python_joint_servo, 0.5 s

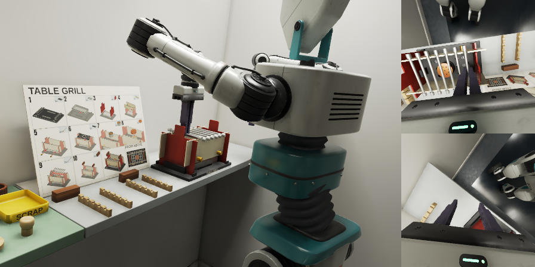R joints 114 51 -101 106 106 -94 9, 437 -239 183, 0 -1 -100, -71 70 -1, 66. L joints 115 31 -107 102 110 -82 83, 439 118 153, 0 0 -100, -28 96 0, 7. Torso joints 391. Base. Camera -436 818 397, 73 -65 -21, -64 -76 12
right.servo_j([1.984, 0.884, -1.755, 1.843, 1.851, -1.637, 0.149])
right.gripper.move(0.066)
left.servo_j([2.007, 0.540, -1.876, 1.783, 1.919, -1.429, 1.442])
left.gripper.move(0.007)
torso.move(0.391)
base.move(0.000, 0.000, 0.000)

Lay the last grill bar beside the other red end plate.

left.servo_j([1.988, 0.540, -1.884, 1.789, 1.901, -1.413, 1.445])
left.gripper.move(0.000)
base.move(0.000, 0.000, -0.001)
